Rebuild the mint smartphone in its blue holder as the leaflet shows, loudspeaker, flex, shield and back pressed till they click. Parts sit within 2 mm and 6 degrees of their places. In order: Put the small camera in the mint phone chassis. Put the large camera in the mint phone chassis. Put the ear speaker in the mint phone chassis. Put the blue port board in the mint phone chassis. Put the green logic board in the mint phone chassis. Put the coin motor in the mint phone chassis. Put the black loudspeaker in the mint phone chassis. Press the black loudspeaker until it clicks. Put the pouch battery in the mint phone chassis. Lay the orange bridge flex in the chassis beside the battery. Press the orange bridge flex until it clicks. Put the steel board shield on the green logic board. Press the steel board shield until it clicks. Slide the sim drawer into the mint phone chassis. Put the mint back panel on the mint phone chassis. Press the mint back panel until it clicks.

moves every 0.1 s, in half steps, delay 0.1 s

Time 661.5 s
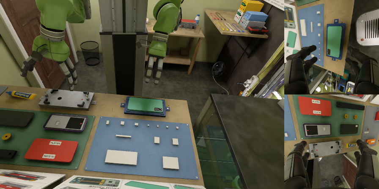C545 R428585352468594489405468505126t518426647i518574647m482574647r482426647e436551430 L517600379486590458502543590081t519549647i518452647m482451647r482548647e546572473

hold
hold
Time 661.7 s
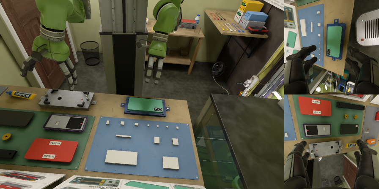C545 R428585352468594490405468505126t518426647i518574647m482574647r482426647e436551430 L517600379486590458502543590081t519549647i518452647m482451647r482548647e546572473

done
